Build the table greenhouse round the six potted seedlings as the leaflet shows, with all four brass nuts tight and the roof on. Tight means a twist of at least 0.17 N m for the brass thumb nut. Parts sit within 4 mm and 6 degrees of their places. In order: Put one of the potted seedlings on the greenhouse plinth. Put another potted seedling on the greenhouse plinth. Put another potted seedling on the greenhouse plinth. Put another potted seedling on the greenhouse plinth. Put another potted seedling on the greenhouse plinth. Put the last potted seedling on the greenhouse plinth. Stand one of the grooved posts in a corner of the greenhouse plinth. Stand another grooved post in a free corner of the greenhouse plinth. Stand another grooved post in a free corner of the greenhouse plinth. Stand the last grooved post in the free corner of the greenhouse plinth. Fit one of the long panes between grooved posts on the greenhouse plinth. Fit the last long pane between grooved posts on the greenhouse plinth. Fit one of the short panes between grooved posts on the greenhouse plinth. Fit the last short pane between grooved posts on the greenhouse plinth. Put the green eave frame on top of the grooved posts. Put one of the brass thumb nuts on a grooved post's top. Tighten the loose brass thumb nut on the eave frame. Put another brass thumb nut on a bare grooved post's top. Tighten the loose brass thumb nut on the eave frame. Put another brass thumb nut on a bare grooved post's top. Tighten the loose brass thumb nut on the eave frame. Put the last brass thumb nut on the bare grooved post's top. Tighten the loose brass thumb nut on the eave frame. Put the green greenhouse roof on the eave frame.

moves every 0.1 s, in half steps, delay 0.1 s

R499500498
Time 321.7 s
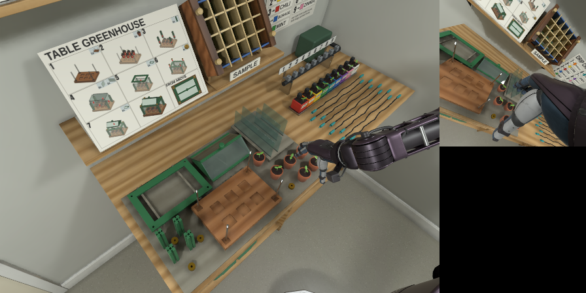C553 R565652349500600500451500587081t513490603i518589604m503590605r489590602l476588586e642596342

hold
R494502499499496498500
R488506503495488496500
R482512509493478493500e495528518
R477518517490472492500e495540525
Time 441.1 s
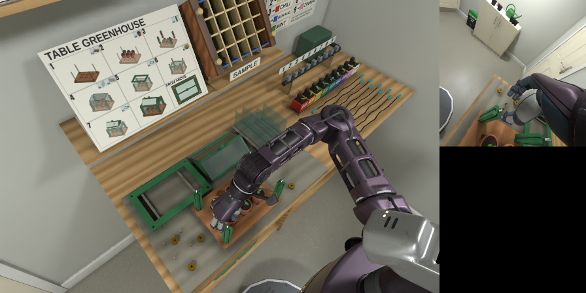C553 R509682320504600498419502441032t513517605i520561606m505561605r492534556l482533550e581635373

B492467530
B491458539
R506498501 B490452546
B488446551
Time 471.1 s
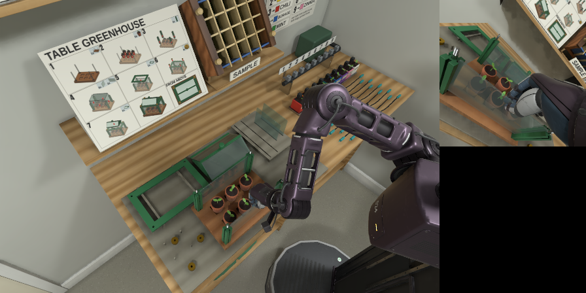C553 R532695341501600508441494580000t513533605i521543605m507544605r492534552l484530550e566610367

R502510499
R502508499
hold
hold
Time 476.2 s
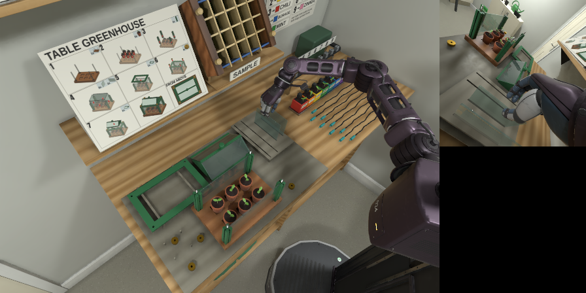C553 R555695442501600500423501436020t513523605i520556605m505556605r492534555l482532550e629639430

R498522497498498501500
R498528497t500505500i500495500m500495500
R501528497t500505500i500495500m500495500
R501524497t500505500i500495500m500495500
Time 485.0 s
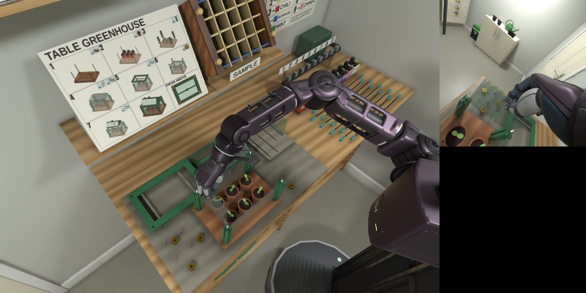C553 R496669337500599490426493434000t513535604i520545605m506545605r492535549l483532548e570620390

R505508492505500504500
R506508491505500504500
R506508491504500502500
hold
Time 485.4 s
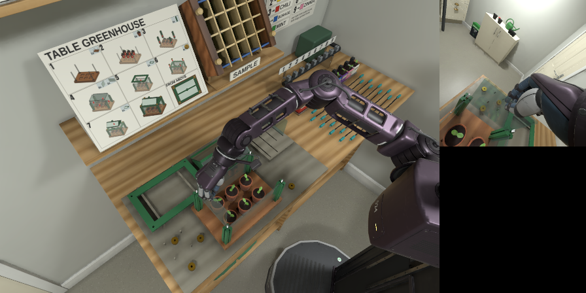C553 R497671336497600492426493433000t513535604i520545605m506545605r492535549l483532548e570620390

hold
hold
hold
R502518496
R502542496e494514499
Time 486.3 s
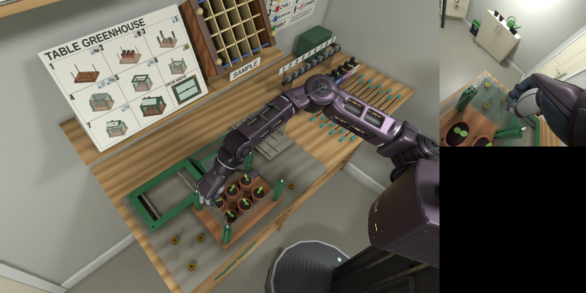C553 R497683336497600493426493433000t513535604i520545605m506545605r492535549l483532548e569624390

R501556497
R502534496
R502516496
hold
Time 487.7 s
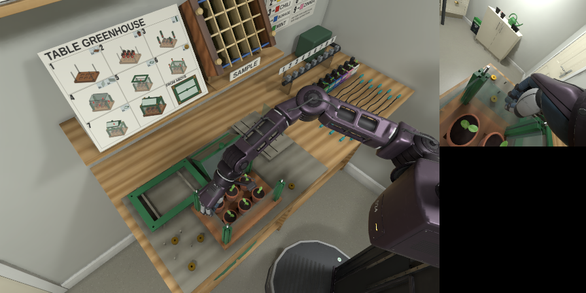C553 R497697336496600493426493433000t513535604i520545605m506545605r492535549l483532548e567632389

R501498497t500499500i500499500m500499500l500500501
Rt500498500i500502500m500502500l500501500
R502498499t500496500i500504500m501504500l500501499
Rt500494500i500507500m500507500r500500502l500501500
Rt500494500m500506500l500500501
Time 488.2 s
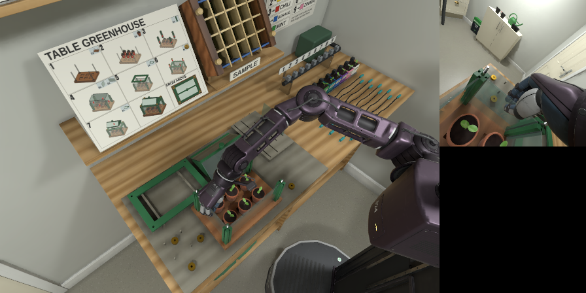C553 R497697336497600493426493433004t513531604i520548605m506548605r492535549l483532548e567632389

Rr500499505
R502490496l500500501
R502474496r500499504l500500501
R501458497
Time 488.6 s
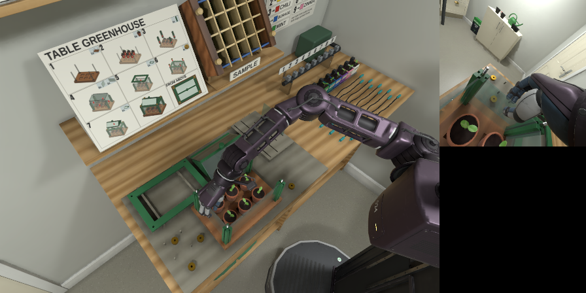C553 R497695336496600493426493433014t513526604i520553605m506553605r492534553l482532549e567631389

R502452499
R502458499l500501501
R501474497
R501490497e501490497
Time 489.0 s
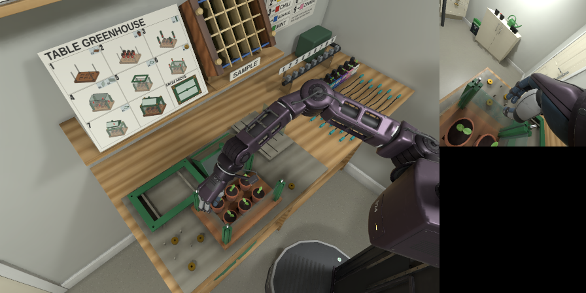C553 R497687336496600493426493433014t513526604i520553605m506553605r492533555l482533550e568627390

hold
hold
hold
B497494501
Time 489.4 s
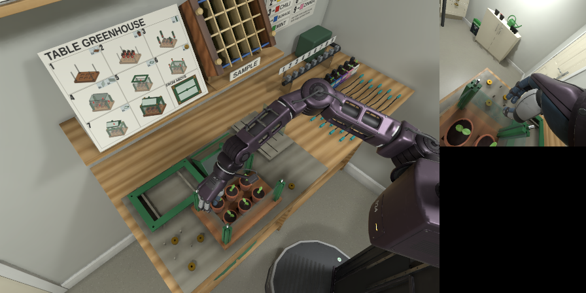C553 R497687336496600493426493433014t513526604i520553605m506553605r492533555l482533550e568626390

B491483502
B486476504
B487478503
B493488501
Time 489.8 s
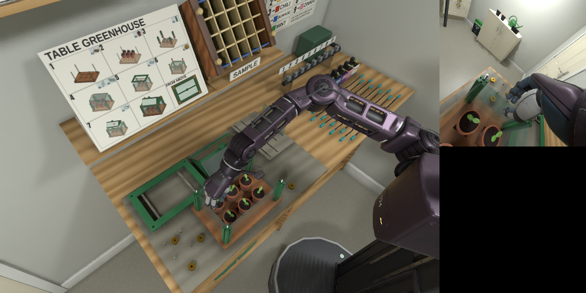C553 R503687340496600493426493433014t513526604i520553605m506553605r492533555l482533550e573626394

hold
hold
hold
hold
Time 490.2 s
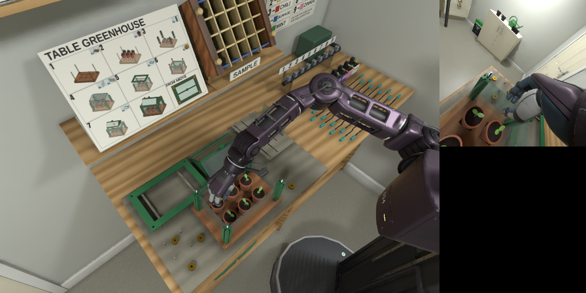C553 R504687340497600493426493433014t513526604i520553605m506553605r492533555l482533550e575626395

hold
hold
hold
hold
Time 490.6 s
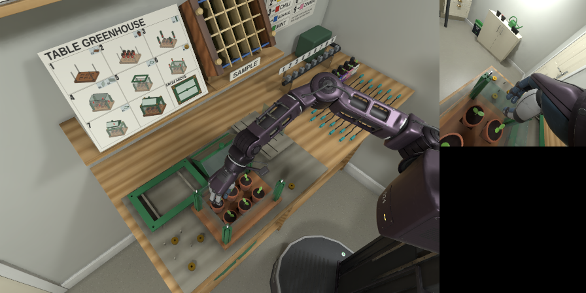C553 R505687341496600493426493433014t513526604i520553605m506553605r492533555l482533550e576626396

hold
hold
R511486514t500497501i500503500m499503501
R519474533
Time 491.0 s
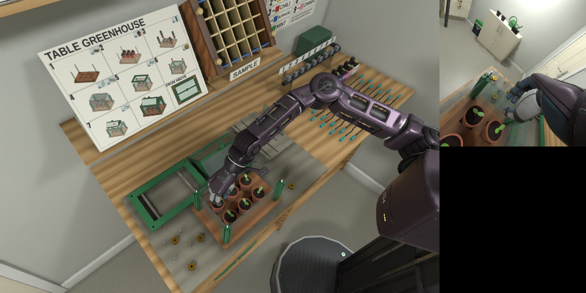C553 R505687341497600493426493433014t513526604i520553605m506553605r492533555l482533550e576626396

R534472564502500499500i500502500
R547480584m500501500
R555486598502502499500e563488576
R555490600502502499500e568492573
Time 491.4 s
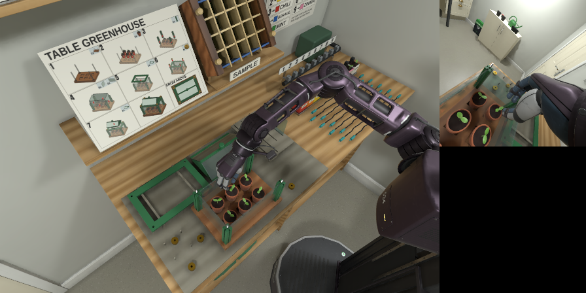C553 R512682355497600494426493433020t513523605i520556605m505556606r492533555l482533550e583624406

R555494600503502498500e569500567
R554496599e571508564
R554496599503500498500
R555496600
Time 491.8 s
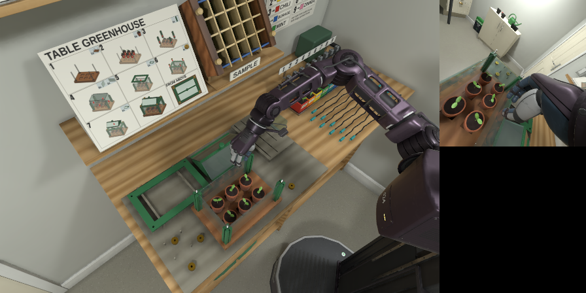C553 R523681375497600495425495434020t513523605i520556605m505556606r492533555l482533550e597623420

R555498598
R555500598503502498500e574516541
R552500597e571512533
R552500597e568514528
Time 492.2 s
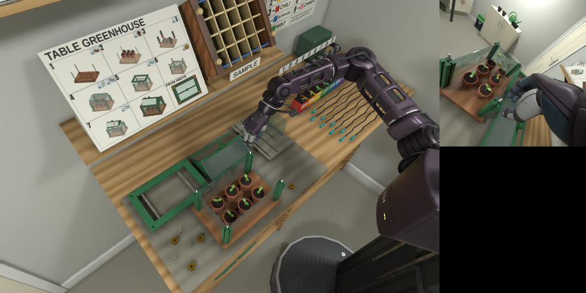C553 R533681393498600496425496434020t513523605i520556605m505556606r492533555l482533550e612627430

R554502599502500496500
R554502599503502498500
R554504599503502498500
R554508599
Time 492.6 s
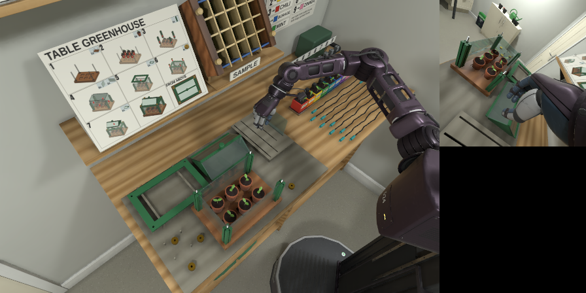C553 R545681416498600498424497435020t513523605i520556605m505556606r492533555l482533550e626631435

R554512599
R552516597503502498500e535512506
R550524594e528508503
R547532589
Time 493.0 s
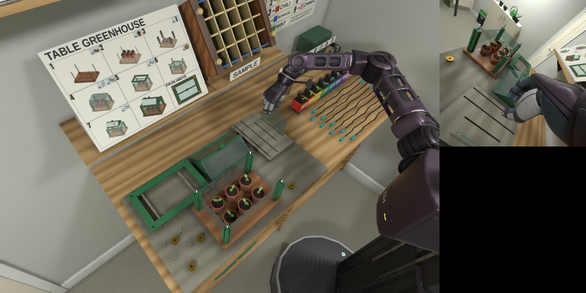C553 R556684436499600499424499435020t513523605i520556605m505556606r492533555l482533550e635635437

R539544568
R525548546503500498500
R511538521
R503522505
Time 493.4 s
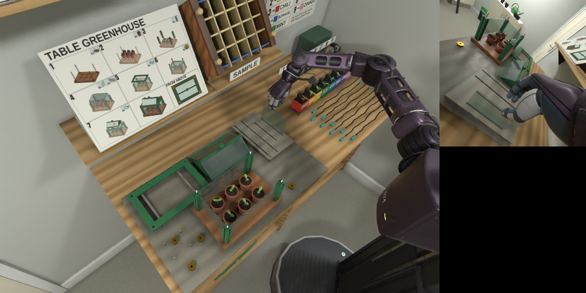C553 R563693449500600500424500435020t513523605i520556605m505556606r492533555l482533550e637638437

R501508497
hold
hold
R500510496t500507500i500494500m500494500
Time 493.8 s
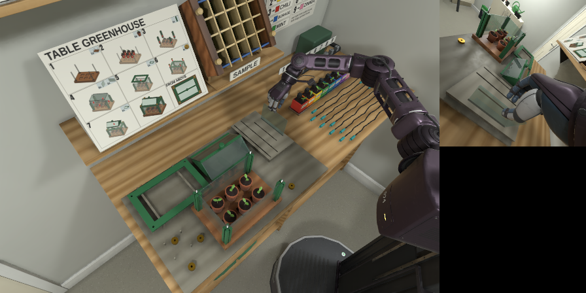C553 R563695449500600500424500435020t513523605i520556605m505556606r492533555l482533550e637639437

R500522496
R500530496t500507500i500494500m500494500
R499528498t500507500i500494500m500494500
R499522498t500506500i500494500m500494500
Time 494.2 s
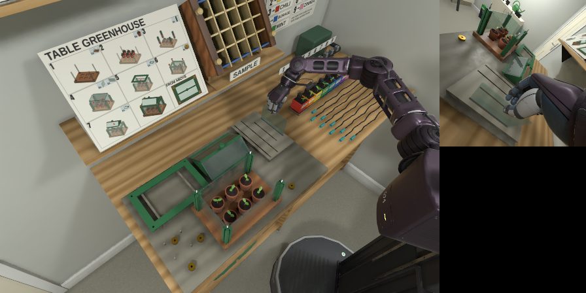C553 R563699449500600500424500435007t513530605i520550606m505550606r492533555l482533550e636640437

R501516497t500506499i500494499m500494499
R501508497i500498499m500498499
R501504497500500500500t501512496i499496498m500496498r500501499l500500499
Rt502518492i498493497m499494496r500500498l500500498
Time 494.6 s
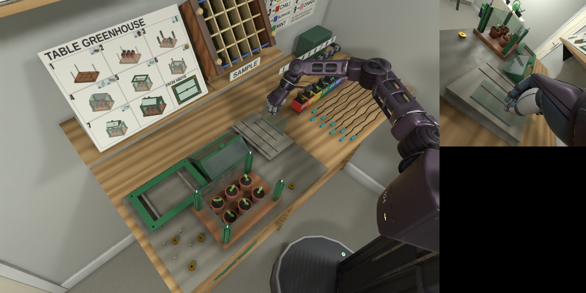C553 R563702449500600500423500436000t513533605i520545605m505546605r492533555l482533550e635642437

Rt502519491i498492496m499492495r500500497l501500498
Rt502519492i498490497m499491496l501500498
Rr500500498l501500498
Rr500500498l500500498
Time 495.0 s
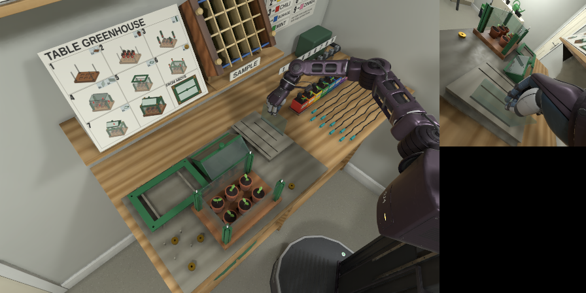C553 R563702449500600500423500436000t513535604i521545605m505545605r492534552l483533548e635642437

Ri497491496m500492496l501498500
Ri497493497l501499501
R501502497500500500500l501499501
Rl501499501
hold
Rl501499501
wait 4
R502488499
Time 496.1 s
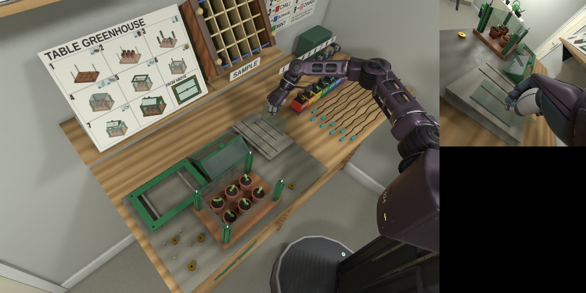C553 R562702449500600500423500436000t513535605i519545606m505545605r492533551l484531548e635642437

R502470499
R501440497
R501418497
R501398497e506466498
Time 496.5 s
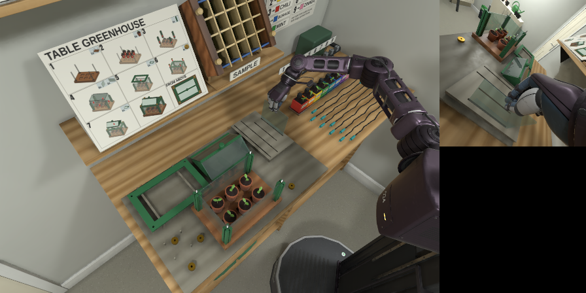C553 R563694449500600500423500436000t513535605i520545606m505545605r492533551l484531548e637640437

R501388494e503462498
R498384485e502462496
R494390473e500464496
R488404448
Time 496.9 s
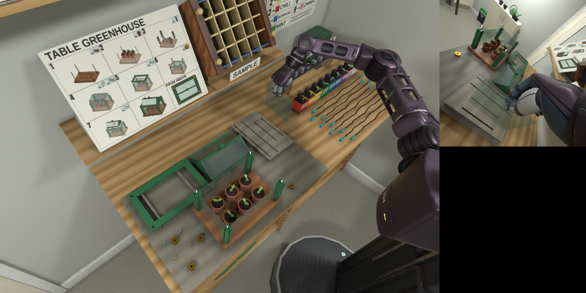C553 R562673448500600500423500436000t513535605i520546606m505545605r492533551l484531548e638633437

R482422424
R475444402
R474462393
R473476387e490480495
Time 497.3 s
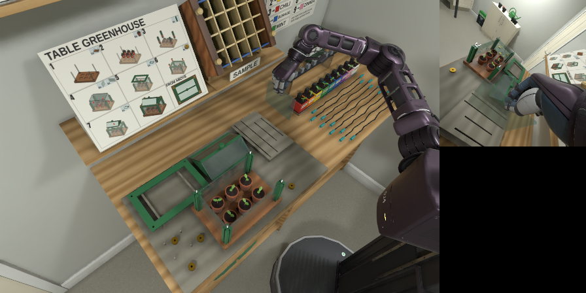C553 R558659432500600501423500436000t513535605i520546606m505545605r492533551l484531548e638628436

R472486385498500501500e484478494
R472492385e476478492
R472498385e467478490
R472500385e461476487
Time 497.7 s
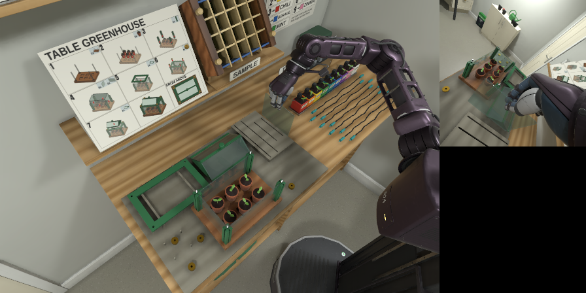C553 R552656410500600501423500436000t513535605i520546606m505545605r492533551l484531548e634623434

R471502383e454474484
R472502385e448472478
R474504389e446470475
R478508402e451474475
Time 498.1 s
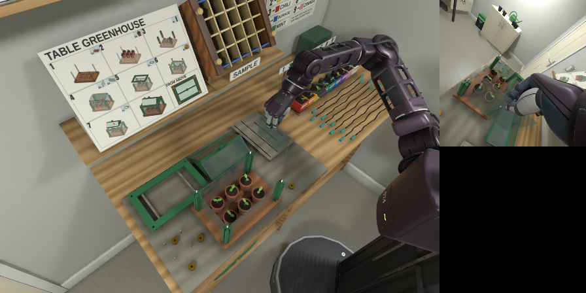C553 R546656388500600500423500436000t513535605i520546606m505545605r492533551l484531548e624618431

R482510424e460480478
R489510453
R497510476
R499506491
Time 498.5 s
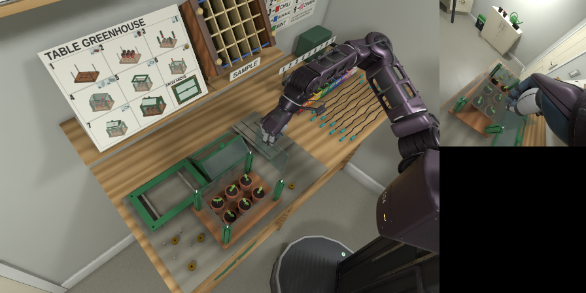C553 R543658374500600500423500436000t513535605i520546606m505545605r492533551l484531548e616613426

hold
hold
hold
hold
R502508499497498502500
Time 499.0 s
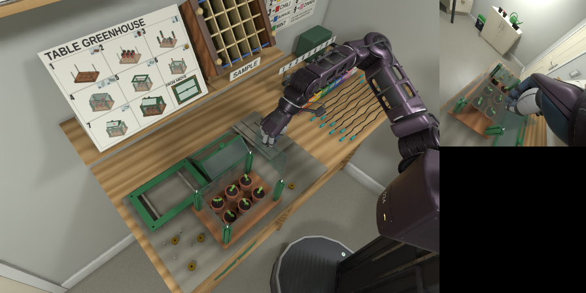C553 R543659374500600500423500436000t513535605i520546606m505545605r492533551l484531548e615613426

R500518500492498503500
R499526503489496502500
R499530503488494500500
R500524500491496501500
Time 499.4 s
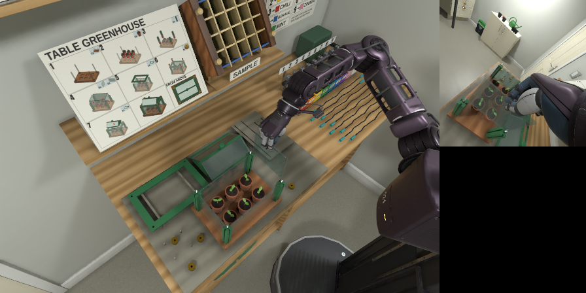C553 R542663374499600494425495434000t513535605i520546606m505545605r492533551l484531548e616617428

R500514500494498502500
hold
hold
hold
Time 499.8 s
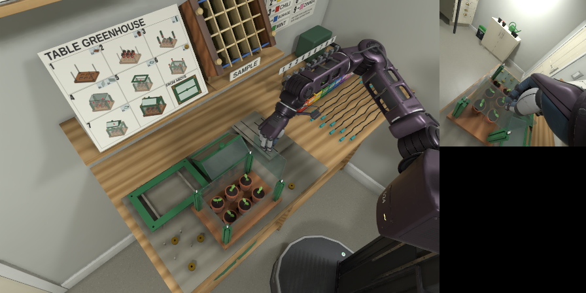C553 R542666375498600491426492433000t513535605i520546606m505545605r492533551l484531548e616620429

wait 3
R501500497
R501502497499498498500
R502506496
R501510497
R502510499
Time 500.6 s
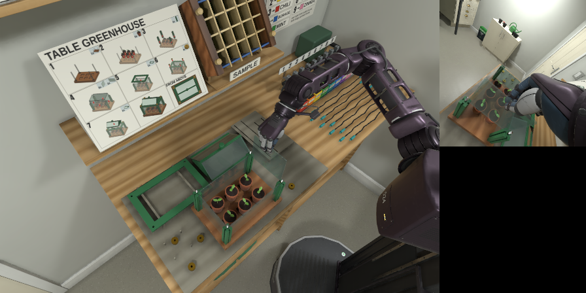C553 R542667375499599490426492433000t513535605i520546606m505545605r492533551l484531548e616621429

R498508501
R500506500
R502508496502500503500
R505508492
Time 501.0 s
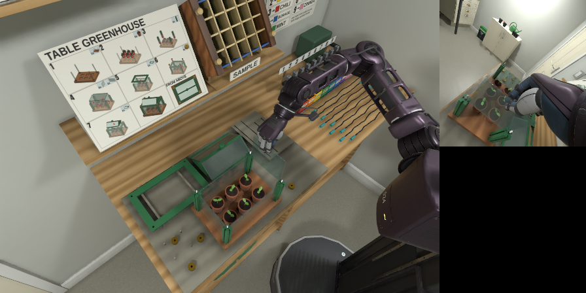C553 R542668375499599490426492433000t513535605i520546606m505545605r492533551l484531548e616622430

R506508491505500504500
R506508491505500504500
hold
hold
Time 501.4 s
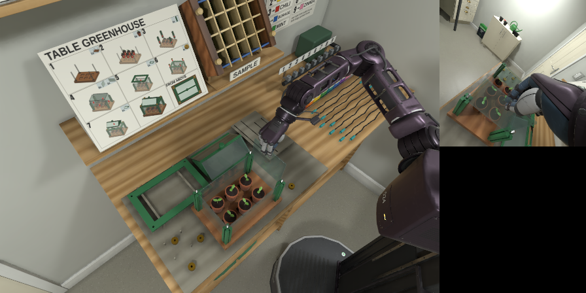C553 R543671374496600493427492432000t513535605i520546606m505545605r492533551l484531548e616622430

hold
R501518497
R501542497e496508500
R502564499
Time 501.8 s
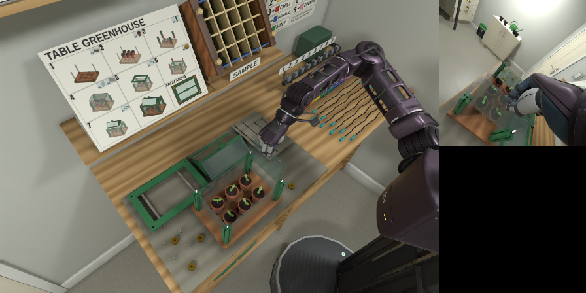C553 R543673374496600493427492432000t513535605i520546606m505545605r492533551l484531548e616622430

R500576500
R500578500
R502574499
R501554497
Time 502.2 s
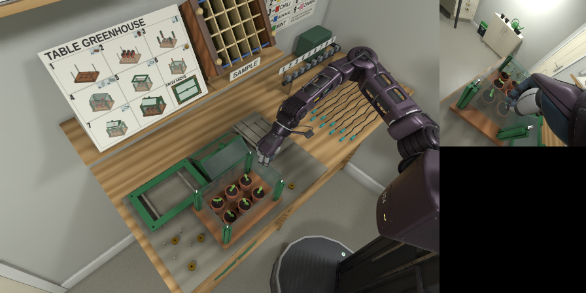C553 R543688375496600493427492432000t513535605i520546606m505545605r492533551l484531548e614627430

R501534497
R501516497
hold
hold
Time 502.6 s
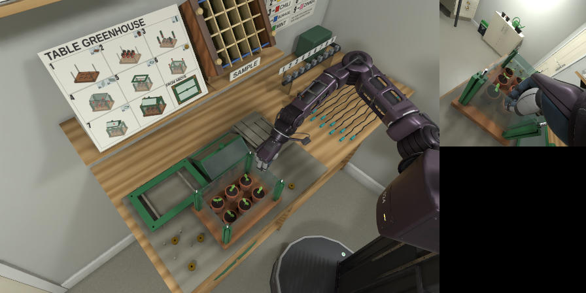C553 R543694374496600493427492432000t513535605i520546606m505545605r492533551l484531548e612631430

hold
R501500497
R502504499
R502508499
R501508497
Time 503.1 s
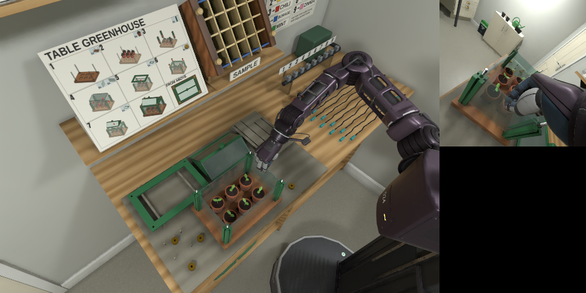C553 R543695374496600493427492432000t513535605i520546606m505545605r492533551l484531548e612631430

R501506497
hold
hold
R501498497t501514495i499494498m499494497l500499501
R501496497t500505498i500498499m500498499
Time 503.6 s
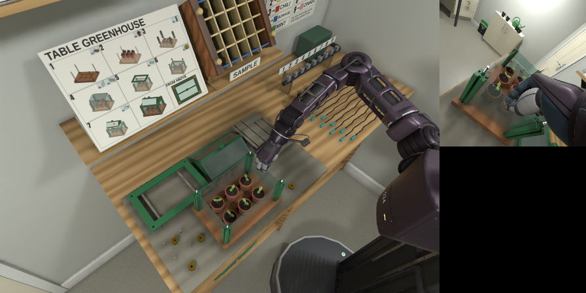C553 R543696375496600493427492432000t513535605i520546606m505545605r492533551l484531548e612632430

Rt500499500i500501500m500501500l500501500e499494498
Rt500497500i500503500m500503500l500501499
Rt500495500i500505500m500505500
Rt500491499i500508499m500508499r500500502l500501501
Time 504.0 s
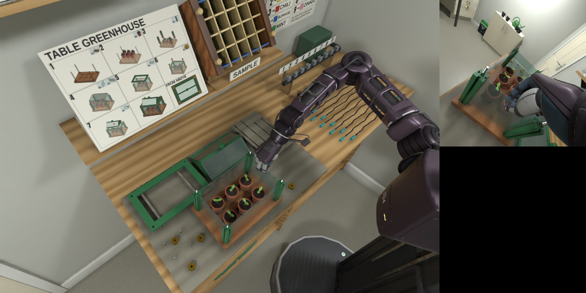C553 R543696375496600493427492432003t513532605i520548606m505548606r492534551l483531548e612631430

Rt500493500i500505500m500505500r500500503l500501501
Rt500496500i500502500
R501492497r499500503
R501476497
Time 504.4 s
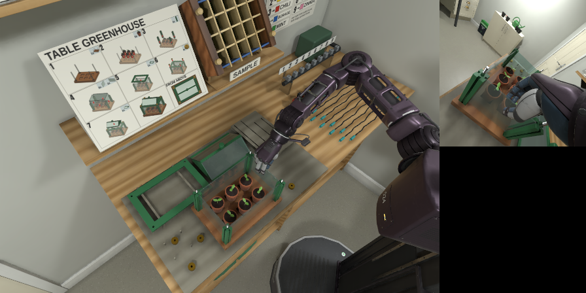C553 R543696375496600493427492432016t513525605i520554606m505553605r492533553l483532549e612631430

R501462497l500501500
R501456497
R501462497l500501501
R501478497
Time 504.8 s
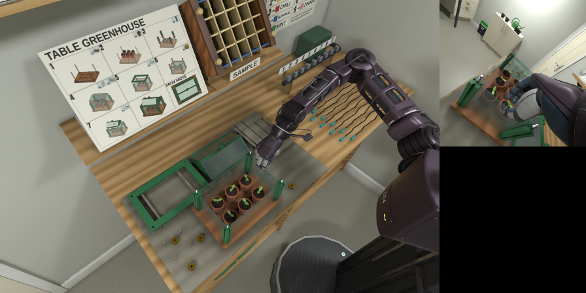C553 R543689375496600493427492432015t513525605i520553606m505553605r491533555l482533549e613629430

hold
hold
hold
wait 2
B504505500
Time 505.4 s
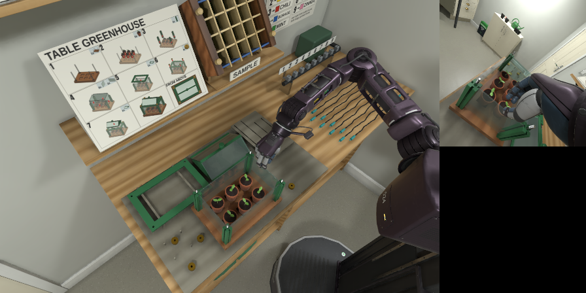C553 R543687374496600493427492432015t513525605i520553606m505553605r491534555l482533550e614628430

B510514500
B518524500
B525534501
R494502494 B530542501
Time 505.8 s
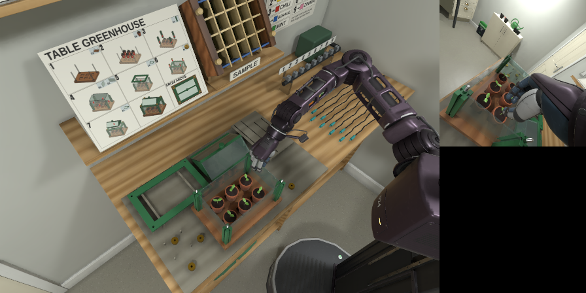C553 R536687369495600493427492432015t513525605i520553606m505553605r491534555l482533550e607628426

B533546501
B536549501
B536550501
B535548501
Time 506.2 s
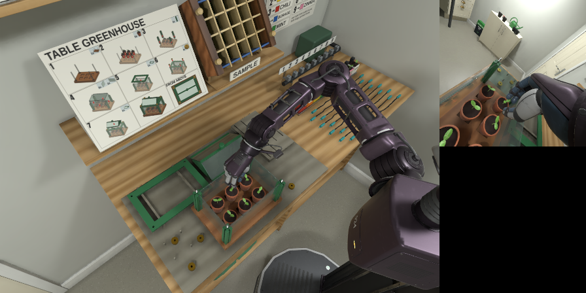C553 R514687354496600493427492432015t513525605i520553606m505553605r491534555l482533550e587628412

B532543501
B527536500
B520528500
B513518500
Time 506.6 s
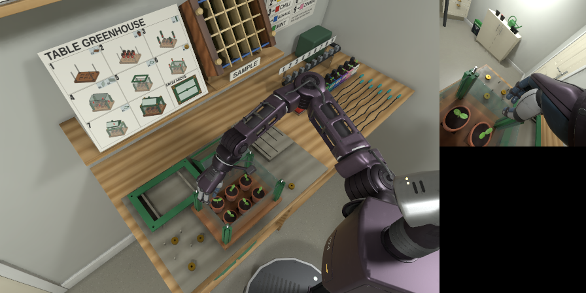C553 R495687341496600493427492432015t513525605i520553606m505553605r491534555l482533550e567628399

B506508500
hold
hold
hold
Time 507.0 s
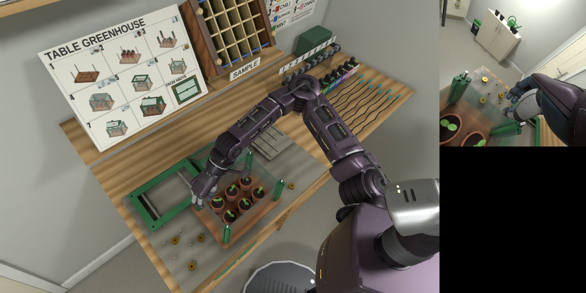C553 R492687339496600493427492432015t513525605i520553606m505553605r491534555l482533550e562628396

hold
hold
hold
hold
